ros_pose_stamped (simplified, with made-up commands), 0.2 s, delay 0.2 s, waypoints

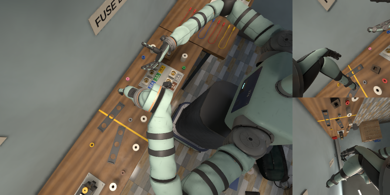R 551 94 331, 72 62 31, -45 76 -47, 81, tips 13 -10 103, 18 89 104, 3 90 105. L 488 276 324, 0 0 -100, -100 0 0, 81, tips 13 10 103, 18 -89 104, 3 -90 105. Base. Camera 370 397 860, 14 -27 -95, -86 -51 2
right_pose: {position: {x: 0.5510, y: 0.0936, z: 0.3305}, orientation: {x: -0.339, y: 0.478, z: 0.077, w: 0.807}}
right_gripper: {position: 0.0806}
right_thumb: {thumb_x: 0.0127, thumb_y: -0.0104, thumb_z: 0.1033}
right_index: {index_x: 0.0178, index_y: 0.0890, index_z: 0.1043}
right_middle: {middle_x: 0.0034, middle_y: 0.0897, middle_z: 0.1053}
left_pose: {position: {x: 0.4885, y: 0.2756, z: 0.3239}, orientation: {x: 0.708, y: -0.707, z: 0.001, w: 0.000}}
left_gripper: {position: 0.0806}
left_thumb: {thumb_x: 0.0127, thumb_y: 0.0103, thumb_z: 0.1033}
left_index: {index_x: 0.0178, index_y: -0.0890, index_z: 0.1043}
left_middle: {middle_x: 0.0034, middle_y: -0.0895, middle_z: 0.1052}
base: {forward: 0.0000, left: 0.0000, turn_left: 0.000}

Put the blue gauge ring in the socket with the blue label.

right_pose: {position: {x: 0.6094, y: 0.0475, z: 0.2337}, orientation: {x: 0.182, y: 0.834, z: 0.202, w: 0.479}}
right_thumb: {thumb_x: 0.0126, thumb_y: -0.0103, thumb_z: 0.1033}
right_middle: {middle_x: 0.0034, middle_y: 0.0896, middle_z: 0.1053}
left_pose: {position: {x: 0.4885, y: 0.2757, z: 0.3235}, orientation: {x: 0.707, y: -0.707, z: 0.000, w: 0.001}}
base: {forward: -0.0001, left: 0.0004, turn_left: 0.000}
